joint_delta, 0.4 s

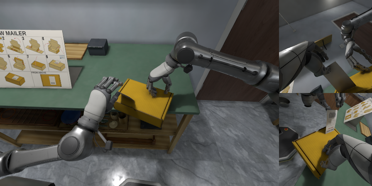R joints 66 42 -60 113 91 -75 -13, 539 -37 95, -9 -21 -97, -7 98 -20, 32, tips 15 26 134, 26 76 135, 6 73 134, -11 76 131. L joints 9 53 -59 139 -73 -57 96, 457 133 185, 89 -26 -38, -36 10 -93, 27, tips 15 -28 134, 24 -72 135, 6 -72 135, -12 -73 131. Torso joints 626. Base. Camera 130 10 561, 64 8 -76, 12 -99 0

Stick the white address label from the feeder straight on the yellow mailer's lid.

R505500501499508493502505t500500500i499502500m501510503r500499500 L500500500500501500500501t500500500i500500500m500500500r500501500 B500500500
